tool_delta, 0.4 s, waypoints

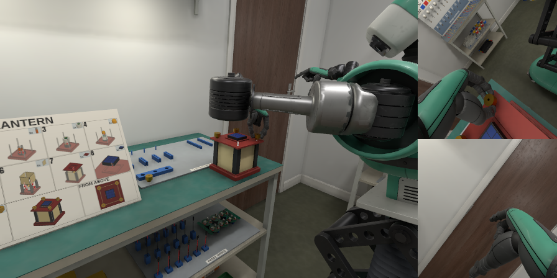R 481 87 1232, -40 76 51, -47 -65 60, 72, tips 16 -12 123, 15 106 123, 6 44 74, -10 40 66, -21 39 59. L 198 259 891, 0 100 1, -95 0 -31, 18, tips 15 -30 124, 24 -64 126, 6 -62 125, -10 -41 58, -22 -40 52. Base. Camera 416, 1 30 95, 100 -4 0

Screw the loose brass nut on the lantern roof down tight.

R501500500501500500499t500501500m500500500l500500500 L501501499501500589486t501488497i498513496m500507497r499497498l500498498 B500500500
